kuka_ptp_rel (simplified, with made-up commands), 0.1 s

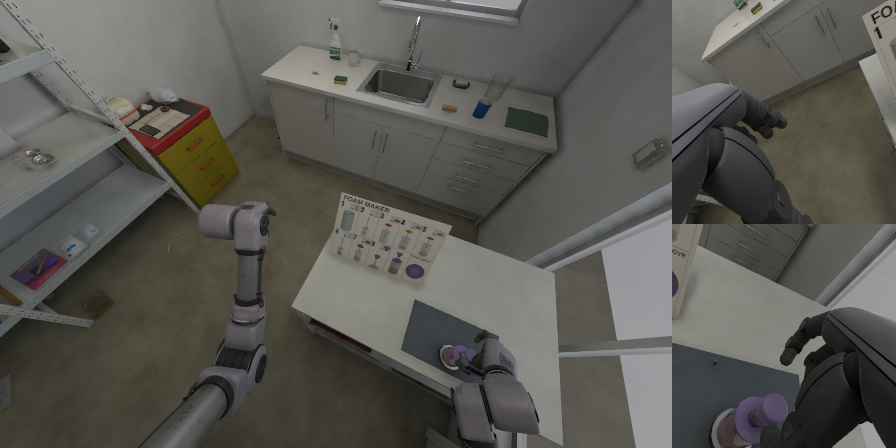R joints -32 14 132 -15 -73 52, 297 -369 221, 4 3 -100, 77 -64 1, 37, tips 14 11 115, 24 83 116, 5 44 71, -11 40 64, -27 38 58. L joints 23 -1 107 -1 -93 0, 564 263 342, 0 0 -100, -100 0 0, 96, tips 15 12 123, 26 -105 124, 5 -106 125, -16 -106 122, -40 -102 103. Torso joints 693. Base. Camera 229 7 942, 53 6 -85, 11 -99 0

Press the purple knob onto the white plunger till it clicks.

R: PTP_REL {A1 0.81, A2 -1.79, A3 0.98, A4 -0.76, A5 -1.30, A6 -1.88}
R: GRIP(38.6)
R: SET_ring({ring_x 0.2, ring_y -0.1, ring_z 1.1})
L: PTP_REL {A1 -0.01, A2 -0.06, A3 -0.01, A4 -0.04, A5 0.01, A6 0.00}
